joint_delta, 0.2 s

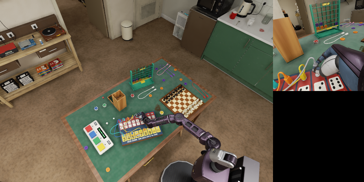R joints 74 30 -99 63 17 -60 161, 718 -245 81, 76 16 -63, 23 -97 2, 1, tips 13 31 104, 13 51 106, 6 37 55, -9 36 48, -18 34 44. Torso joints 602. Base. Camera 395 380 1472, 27 -52 -81, -88 -47 0

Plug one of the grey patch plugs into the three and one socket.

R477494535488483500482499t501508497i501492497r500500500l500500500 B500500500
